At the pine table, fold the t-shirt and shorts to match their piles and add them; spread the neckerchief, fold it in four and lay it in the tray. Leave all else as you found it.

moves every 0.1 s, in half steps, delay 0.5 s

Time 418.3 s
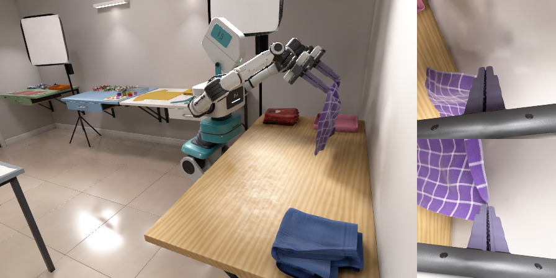C522 R618560509572559463552419472002e505552518 L650560563568558456546419464001e611550661

hold
R500498500
hold
R500498502
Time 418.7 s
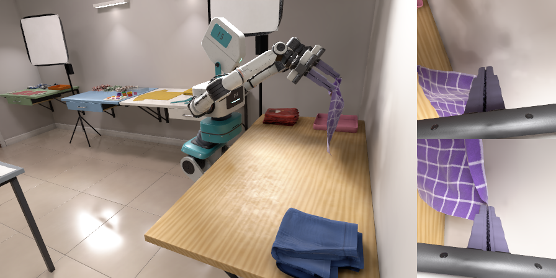C522 R620559508573557462551418474002e505552518 L651559563569557457547418467001e611550661

hold
hold
hold
hold
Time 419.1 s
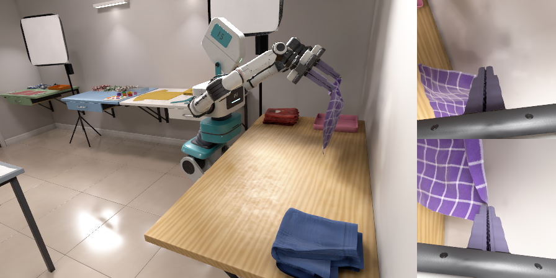C522 R620559508573557462551418474002e505552518 L651559563569557457547418467001e611550661

hold
hold
hold
hold
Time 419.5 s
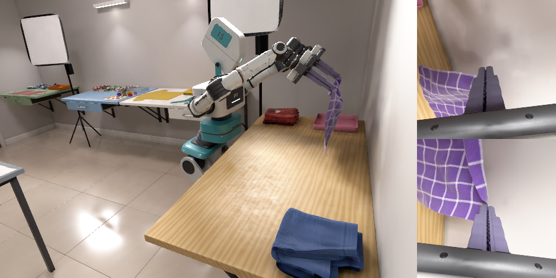C522 R620559508573557462551418474002e505552518 L651559563569557457547418467001e611550661

hold
hold
hold
hold
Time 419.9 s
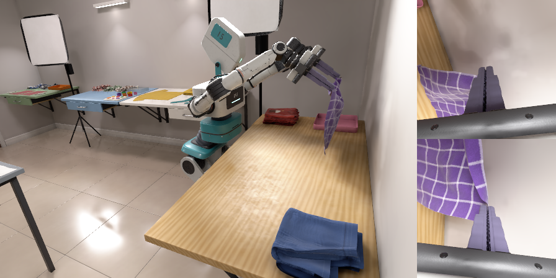C522 R620559508573557462551418474002e505552518 L651559563569557457547418467001e611550661

hold
hold
hold
hold
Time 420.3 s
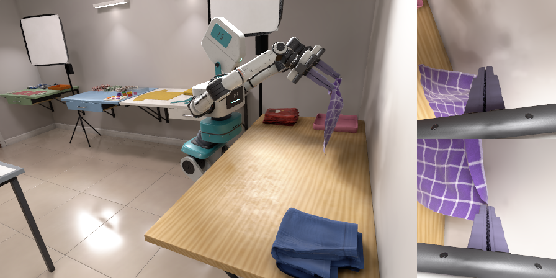C522 R620559508573557462551418474002e505552518 L651559563569557457547418467001e611550661

hold
R510502500 L512504501
R524506502e516494510 L526506504500498498500
R538508503498500500500 L541508508
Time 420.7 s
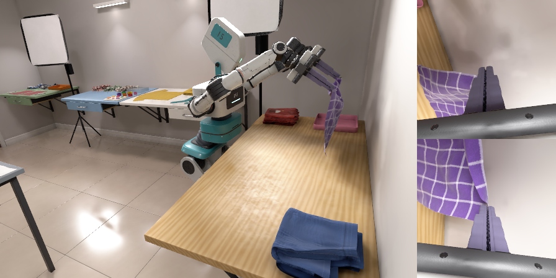C522 R620559508573557462551418474002e505552518 L651559563569557457547418467001e611550661

R545506502 L551508512
R547512501499500498500 L553510512499500498500
R545514500 L552514514
R545516502 L550516514500500498500
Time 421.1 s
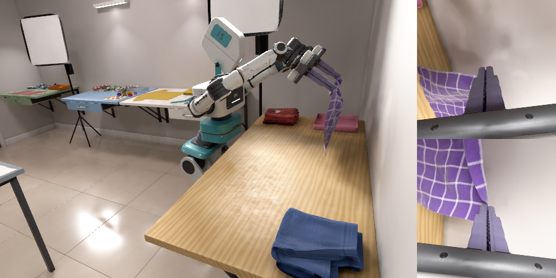C522 R623560509573557462551418474002e507552519 L654560563570557457547418467001e611551661

R544520504 L550520514e507510514
R540528505 L546526515500500498500
R534532506 L538530515501502496500
R519534508 L521536515502502499500
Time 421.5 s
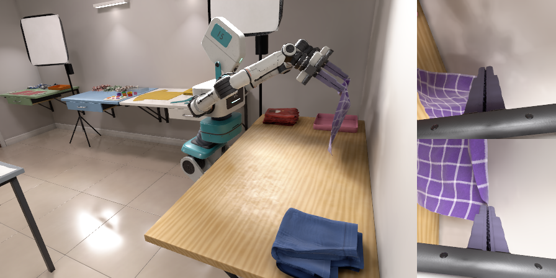C522 R633562509573556461550417474002e515552523 L665562566571556457546417468001e614554663

R501538513 L503536515504502501500
R478526517501500502500 L479526520506502501500
R459516525503498505500 L459518525506502501500
R451512528503500505500 L452514528503502503500
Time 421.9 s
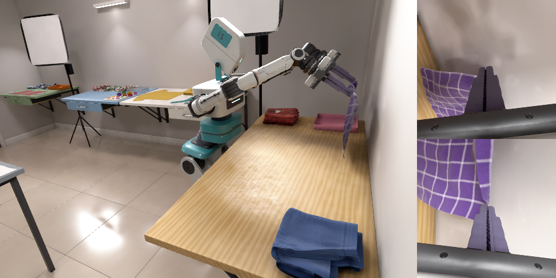C522 R641567510573556461550417475002e521554526 L674567568571556457545417467001e615556666

R453516526503500505500 L453516526505500505500
R455524525503500507500 L455522525507500506500
R456528523504500507500 L456526523505502505500
R458532523504500507500 L460532524505502505500
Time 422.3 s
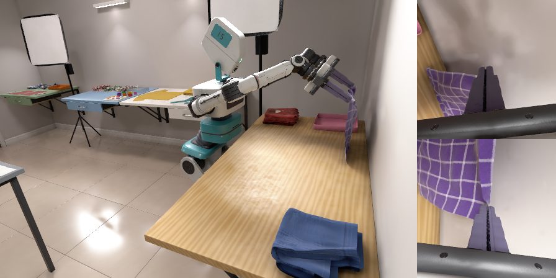C522 R638574514573557462551418474002e519556524 L671574573571557458544418463001e618560673

R460534524504500507500 L460534524506500508500
R460536522504500507500 L460536522506500508500e500500516
R460536522502500509500 L460536522504502507500
R462536522502500509500e481498492 L462536522504500507500
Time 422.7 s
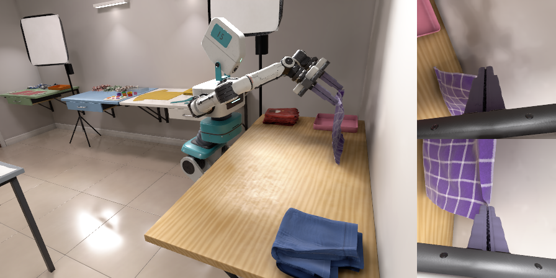C522 R628579519570561463554421472002e512557519 L661578579568561459546421460001e619560678

R462536522504500507500 L462536522505500505500
R461536520504500507500 L461536520505502505500
R462538522503500507500 L462538522504502507500
R464538522503500507500 L462538522504500507500
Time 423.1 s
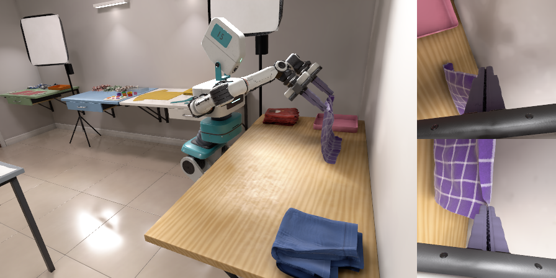C522 R619586525567565465558424470002e507558516 L652586584565565461549425457001e619561682

R463538520504500507500 L463538520507500506500
R463538518504500507500 L464538521507500506500
R464538521503500507500 L464540521504500507500
R464540521503500507500 L464540521504502507500
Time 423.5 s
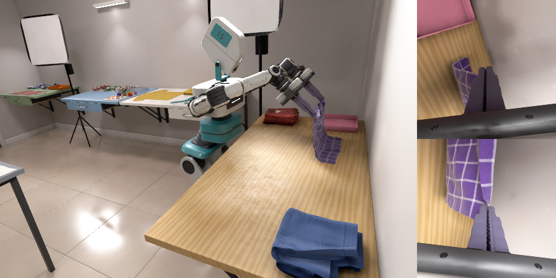C522 R610594530564569466562428469002e503559514 L644594589562569463552428454001e620563685

R463540520504500507500 L463538518505502505500
R463540520504500507500 L463540520505500505500e501504506
R464540521503500507500 L464540521504500507500
R464538521503500507500e491504496 L466540521504500507500
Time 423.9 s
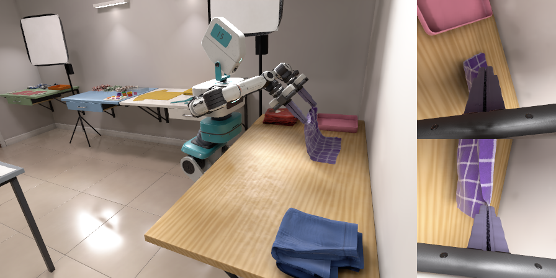C522 R602603534560573468565432467002e500561512 L635603594559573465555432451001e620566687

R464538521504500507500e491502496 L464540521504500507500
R464540521504500507500 L464540521504500507500
R465542519504500507500 L465540519504500507500e507530496
R465542519503500507500 L463542518505500505500e514566485
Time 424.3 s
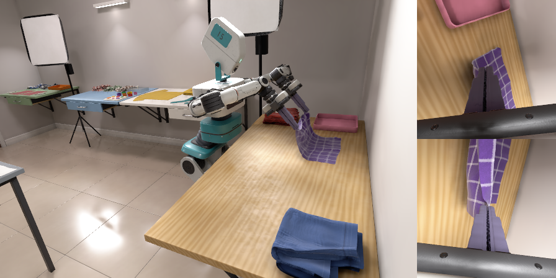C522 R594612539557576470568435465002e498564511 L627612598555577467557436448001e621567688

R464540521503500507500 L465540519503500505500e511590478
R464540521504500509500e500504500 L467540519503500507500e506594481
R464540521504500509500e499510498 L466542521504500507500e498590483
R465540519504500507500 L464542521504498507500e495584478
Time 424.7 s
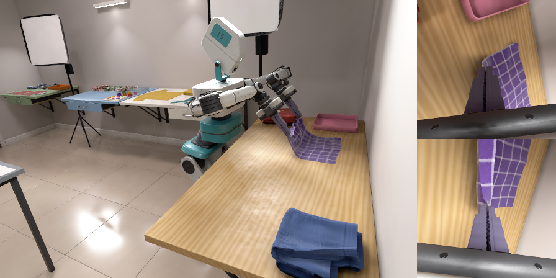C522 R587620543554580472571439464002e496565510 L620619602552580469560440447001e621569689

R465540519504500507500 L465540519504498507500e492576482
R467538517504500509500 L469536518504500507500e489564487
R474532515503500507500 L474532515505500505500e491552494
R481524512503500505500 L481526512503500505500e492534500
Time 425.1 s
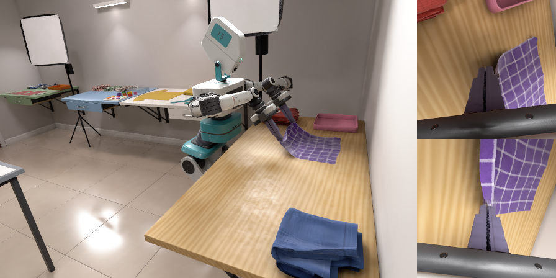C522 R578630548549583474574445462002e495568509 L611630607547583472563445445001e623591685

R486516509503500505500 L488518507503500505500
R493510504
hold
R500500500 L500500500
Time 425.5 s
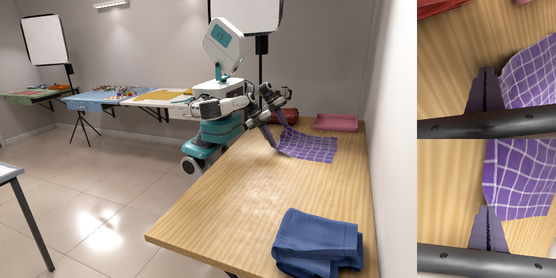C522 R571638551544587476577450460002e495571508 L605638611543586474566450444001e621606682

hold
hold
hold
R500500500500500500518 L500500500500502500524
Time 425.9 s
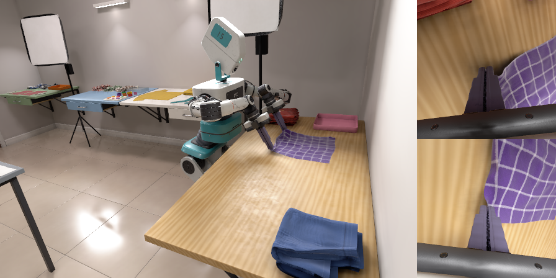C522 R569640553542588477578452460002e495572508 L603640612541588476567452443001e620608682

hold
hold
hold
hold
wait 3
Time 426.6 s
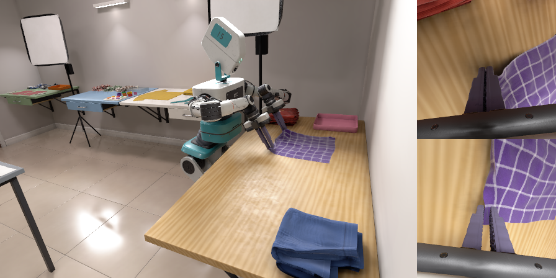C522 R569640553542588477578452460020e495572508 L603640612541588475566452442022e620608682

hold
R486504507501500504500 L500494500502500500500
R474506515504500509503 L502486500505502503505e505484495
R467504519507500514500 L504470499508504508500e510466494
R464498521510500517512 L509458498509504512509e510456494
R473478512509500516500 L510458492509502514500e508452492
R485460503507500514508 L513462487507500512503e508448494
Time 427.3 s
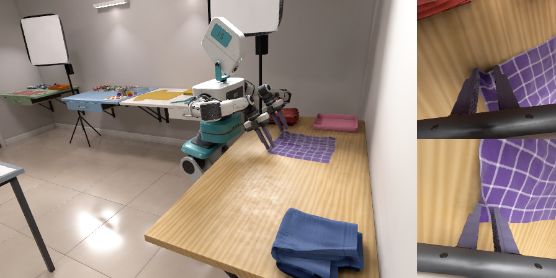C522 R569640553542588478578452460020e495572508 L603640612541588475567453442025e620608682

R497452495507500514500 L517468481507500512500e507450496
R506452491507502514500 L519472480507498514500e504454493
R518460484506502512500 L519478480506496512500e503462495
R530468478504500509500 L519484482504496509500e501464494
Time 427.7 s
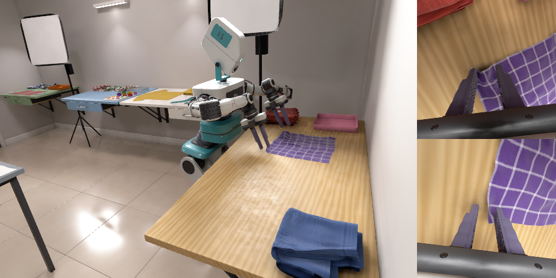C522 R561639557531594483583465457032e495570508 L605632611533593481569463438034e623599680

R537474474504500507500e510492502 L516488483502496509500e499470494
R539480472504502507503 L514490483503496507503e499474494
R541484473503502507500 L514494483503496507500e498480489
R544488471503502505504 L516494483503496507504e498482489
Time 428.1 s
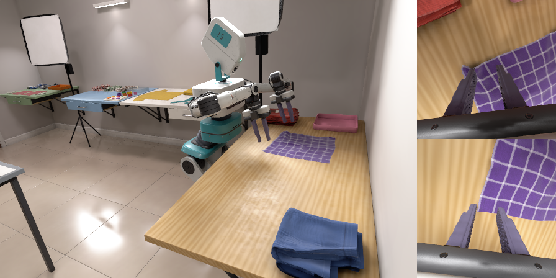C522 R562629555522597488586475455037e494565510 L609626607524596487573473437037e623588679

R542494471503500507500 L517496481504496509500e497480485
R540496468504500509500 L519498480504494509500e497476487
R542504471504502509500 L521506478504494509500e495472485
R540510470504502507500 L524512477506494512500e496480483
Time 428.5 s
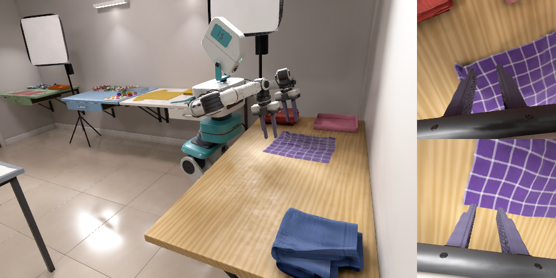C522 R571624549516598491587482453037e499564511 L612623603518598490576479439040e623583677

R540518470504502507500 L526518475506492512500e495482478
R537522472504502509500 L524522475504492509500e495486478
R532524477503500507500 L521522478504492507500e495496476
R525522481501500504500 L518522484503494507500
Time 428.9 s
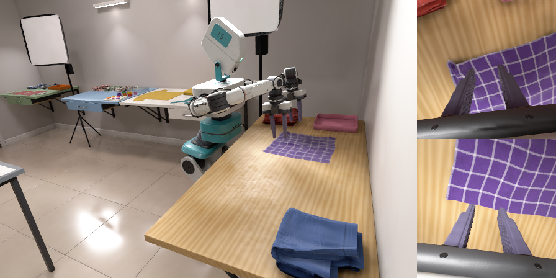C522 R580623542509599495587490452041e507564514 L616623599511599494580487441041e622577673

R518518484501502504500 L513518487503494505500
R512512491 L510512492501496502500
R507506496500500500500 L503506495
L500502498500500500500
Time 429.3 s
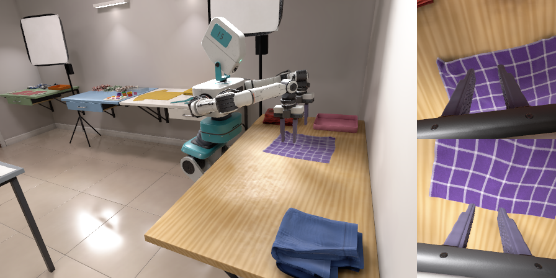C522 R588628536502600499587498451041e515567517 L622628593504600499584497446041e621575668

L500500500
hold
R500502500
R500510500 L502510500
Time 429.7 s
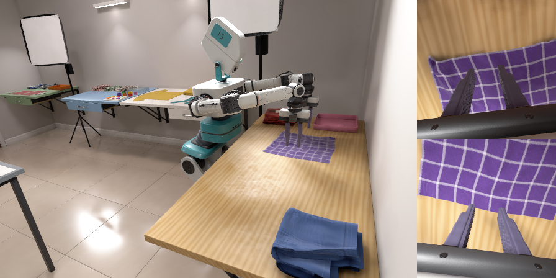C522 R591631534500600499587500451041e518569518 L624631591501600501586500448041e621576665

R502520499 L504520501500498500500
R504526499 L504528499
R504528499 L506530499500498500500
R504530499 L506530499500496500500
R504532499 L506530501
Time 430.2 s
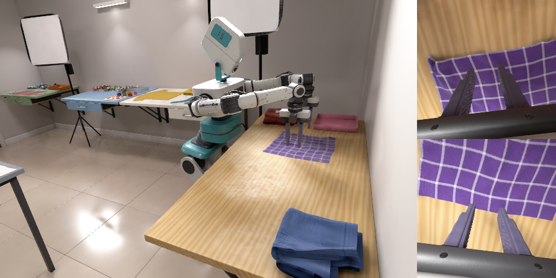C522 R591631534500600499587500451041e518569518 L624631591501600501586500448041e621576665

R505528497 L506526501
R505522497 L506522501
R502518499 L504518499500498500500
R502512500 L502514500
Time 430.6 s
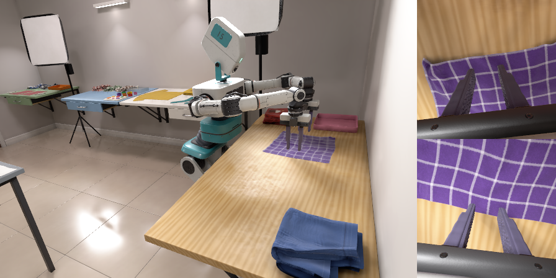C522 R592637533500600499587500451041e519572518 L625637591501600501586500450041e621580665

R502506500 L500506500
hold
hold
hold
